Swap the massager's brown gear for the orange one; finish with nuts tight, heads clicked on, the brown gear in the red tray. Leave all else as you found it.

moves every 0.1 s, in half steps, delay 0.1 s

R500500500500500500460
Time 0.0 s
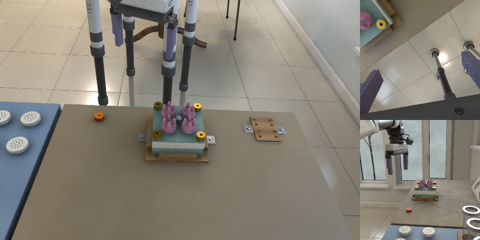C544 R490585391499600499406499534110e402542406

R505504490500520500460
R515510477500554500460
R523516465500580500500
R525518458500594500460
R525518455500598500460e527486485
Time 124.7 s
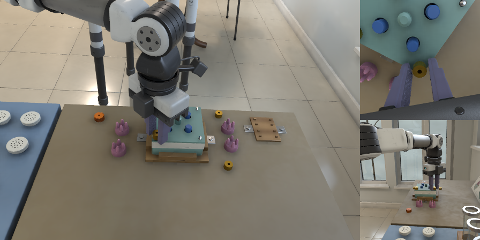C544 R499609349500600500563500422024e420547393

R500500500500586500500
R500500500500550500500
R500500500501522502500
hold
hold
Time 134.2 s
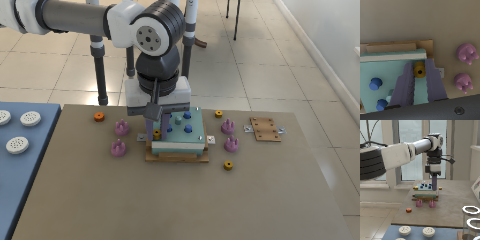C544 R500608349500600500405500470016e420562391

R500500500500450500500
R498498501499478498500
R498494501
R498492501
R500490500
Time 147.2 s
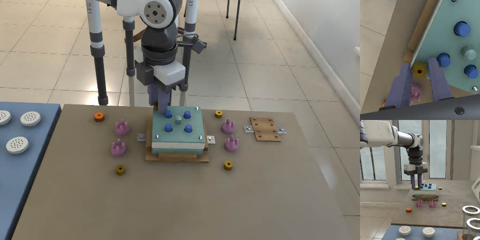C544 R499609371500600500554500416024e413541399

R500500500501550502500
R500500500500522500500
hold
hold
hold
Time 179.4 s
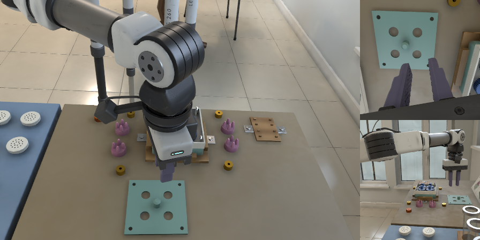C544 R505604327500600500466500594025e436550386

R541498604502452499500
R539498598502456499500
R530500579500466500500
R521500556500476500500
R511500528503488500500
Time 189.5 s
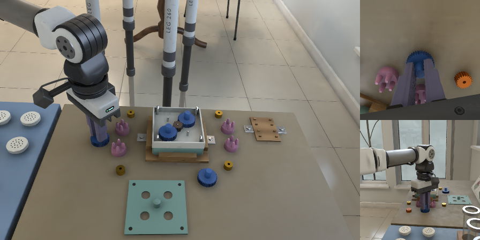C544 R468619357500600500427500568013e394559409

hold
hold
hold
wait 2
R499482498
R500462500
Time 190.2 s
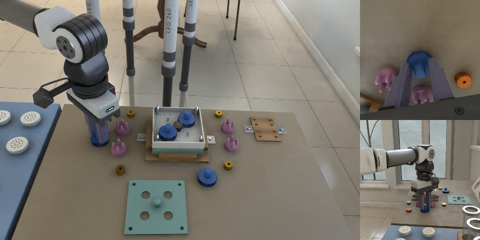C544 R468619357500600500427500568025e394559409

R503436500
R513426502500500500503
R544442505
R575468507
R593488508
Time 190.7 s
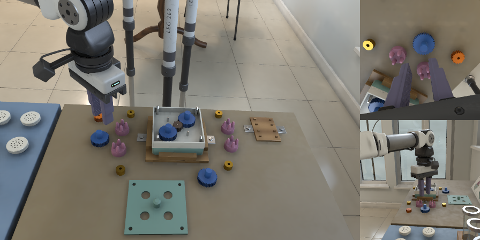C544 R473604357500600500427500568025e396552408

R597496509
R597500509
R597500509
R592500509
R583502508
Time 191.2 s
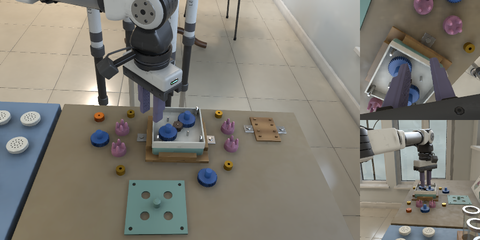C544 R496603359500600500427500568028e413549396

R560504506
R539508503
R518506500
R506502500
hold
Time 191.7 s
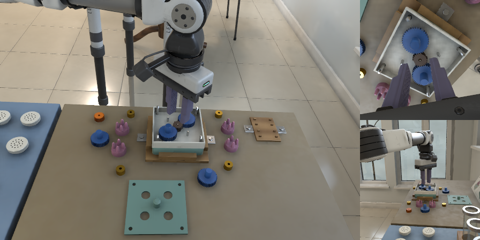C544 R510605360500600500427500568028e425549391

hold
R500520500
R500538500
R500546500
R500540500
R501524502
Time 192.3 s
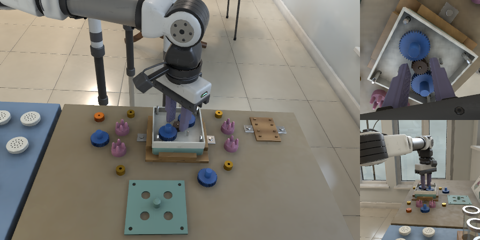C544 R510611360500600500427500568028e424552390

hold
hold
R499500498500500500487
hold
R500500500
hold
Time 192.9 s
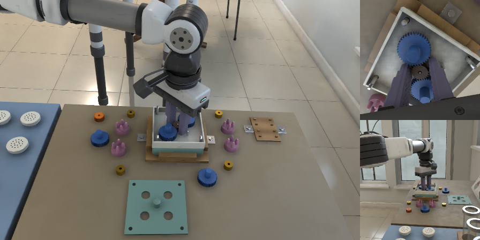C544 R510614360500600500427500568020e424554390

hold
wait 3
R500486500
R500470500
R500456500
R499448498500498500500
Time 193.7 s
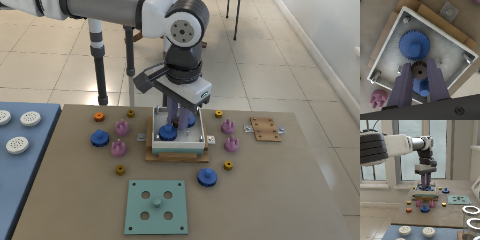C544 R510610361500600500427500568020e424552390

R493444485498486501500
R488446471495474504500
R485462460491468505500
R482478455488468505500
R480492449485470504500
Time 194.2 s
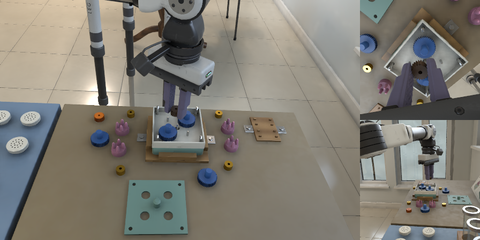C544 R508598354498600495415501553020e425546391

R480498446485470504500
R480500446485468504500
R480500446484468503500
R479500444483470504500
R477500446484470506500
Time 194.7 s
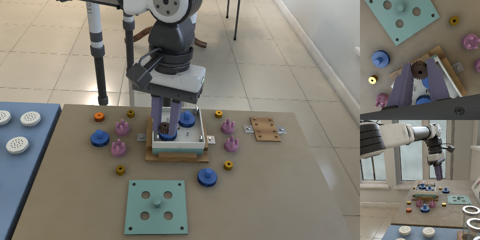C544 R503597340498598482404503527020e424546392

R480500446485470504500
R480498446484470503500
R483498452487472503500
R486498462490478503500
R492500478493488501500
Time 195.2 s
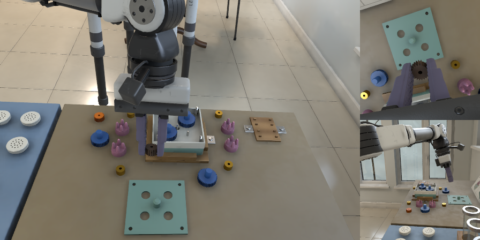C544 R498596327500595470400501501020e421547393

hold
hold
hold
hold
B500503500
B499507500
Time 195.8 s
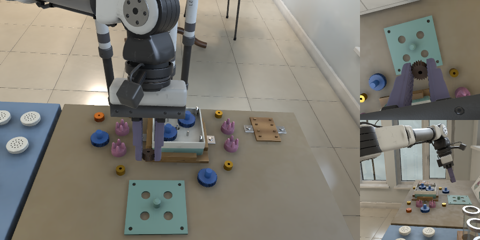C544 R497596325501595468400501498020e420548393

B498512500
B496517500
B496523500
B495527500
B495531500
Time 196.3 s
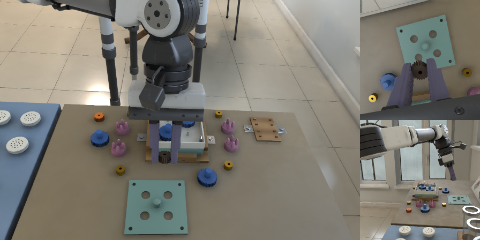C544 R505596324501595467400501498020e427548392

B494535500
B493538500
B492540500
B492542500
B492544500
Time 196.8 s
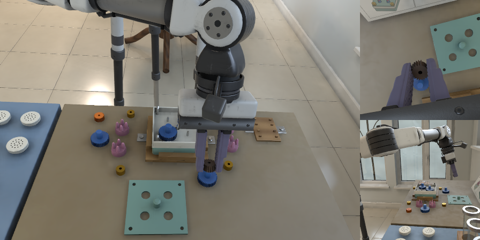C544 R522597321501595468400501498020e445548388

B492545501
B492545501
B492545500
B492544500
B493542500
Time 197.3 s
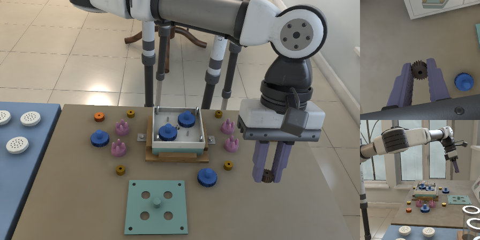C544 R548596316501595468400501498020e469548384

B493539500
B494537500
B494534500
B495530500
B495525500
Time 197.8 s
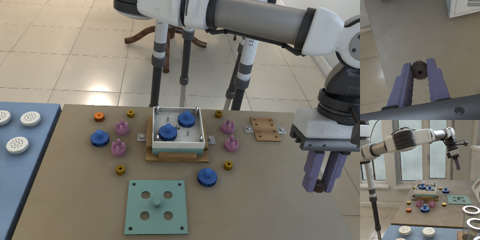C544 R568597313501595468400500498020e489548380

B496520500
B497516500
B498511500
B499506500
hold
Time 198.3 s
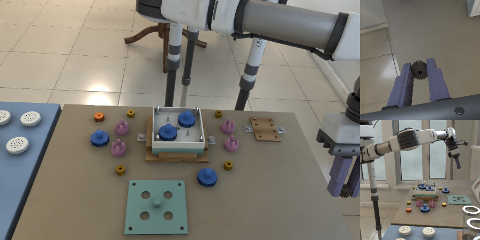C544 R576597311501595468400500498020e499548379

hold
hold
hold
R500500497
R497506479
R495514457
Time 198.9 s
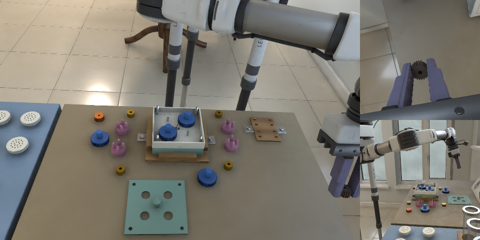C544 R576596311501595468400501498020e499548379

R493524430
R490528411
R490530401
R491532400
R491534403
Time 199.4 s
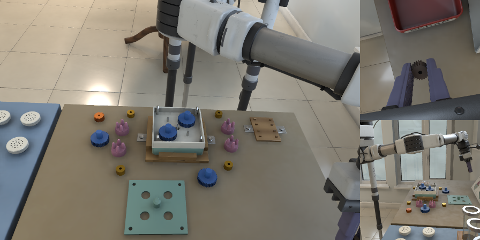C544 R574603290501595468400501498020e508553374

R491534413
R494532434
R498528457
R499516477
hold
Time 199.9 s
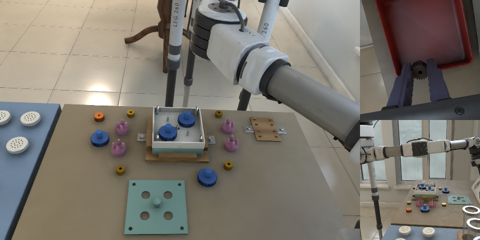C544 R573611273501595468400501498020e524560369

hold
hold
R498518491
R496536483
R496544480
R496538483
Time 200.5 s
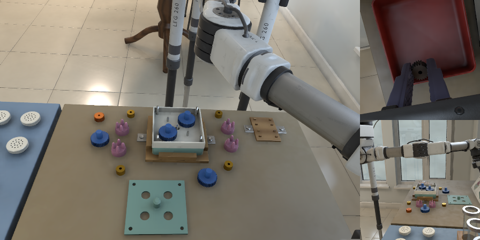C544 R572614271501595468400501498020e527562369

R498530488
R499522493
R500512497
hold
hold
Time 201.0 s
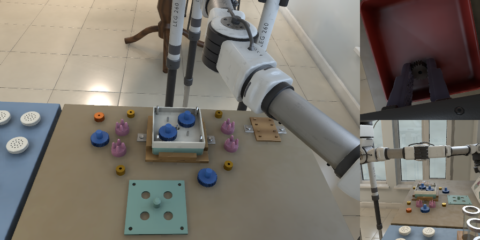C544 R572620268501594467400500498020e531566368

R500502500
hold
hold
hold
R500500500
hold
hold
hold
R500500500500500500513
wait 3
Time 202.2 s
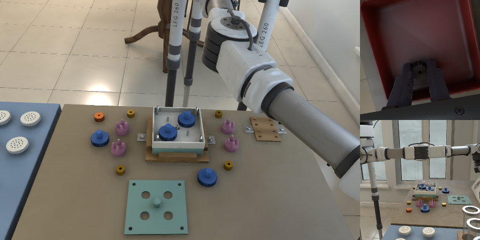C544 R572620268501595467400500498020e531565368

hold
hold
hold
hold
R499472511
R499442524
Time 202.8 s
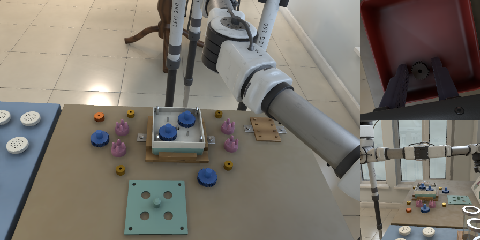C544 R572620268501595468400500498033e531565368

R495424546
R486430567503502500500
R466448581506506500500
R449466588510510499500
R437480590512510498500
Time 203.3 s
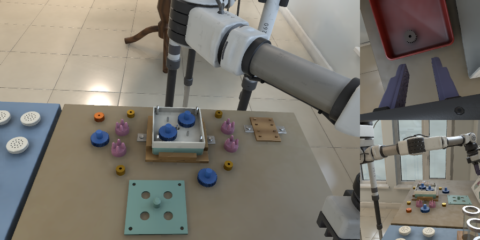C544 R567604284500595469400500501033e514555372

R433486588512510498500
R429488586510512499500
R425492585511514501500
R421494580510516499500
R417496576509518498500
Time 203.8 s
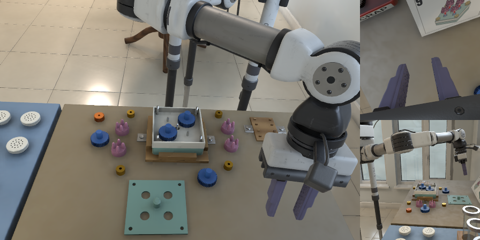C544 R549601306497597477401500512033e490550383

R415498573507518496500
R412502569507518496500
R411502568507518496500
R412502569509518498500
R412502569509520498500e442508573
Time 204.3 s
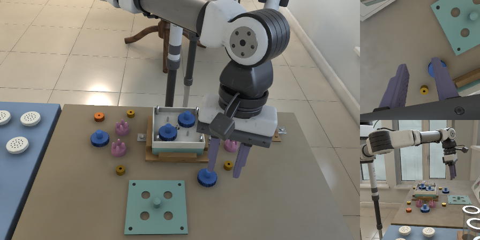C544 R527601324497598483404502527033e470549400

R412502567507520496500
R412502567507520496500
R412502567507518496500
R414502568507518496500
R411502568506518498500
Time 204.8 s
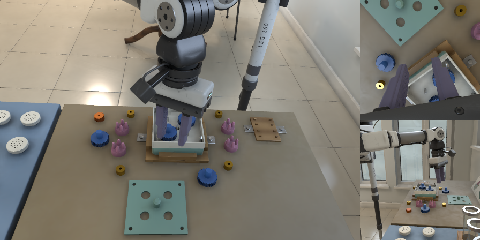C544 R505601342498599489410503543033e456550421

R412502569507518499500
R414502568509518498500
R414502568507518496500
R414502568506518498500
R414502568506520498500
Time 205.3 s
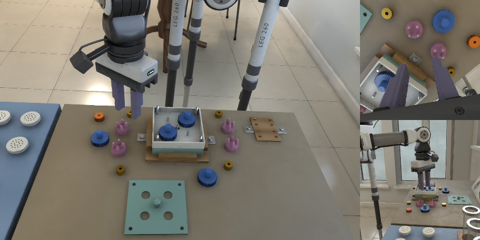C544 R484602358499600495417502556033e449552444

R418510564507518499500
R432536553507514499500
R450560537504510499500
R473562520502506499500
R491548508
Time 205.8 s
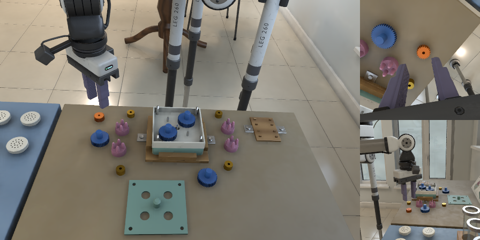C544 R465610373500600500427500568033e447556462

R500526500
R500510500
hold
R500500500
R500502500
R500516500
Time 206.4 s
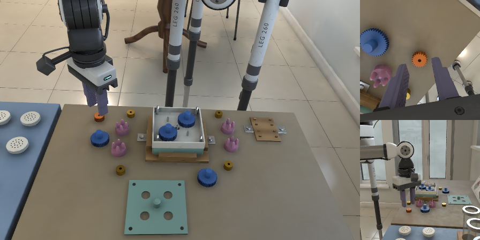C544 R464615374500600500427500568033e447559463

R499532498
R499538498
R499532498
R500518500
hold
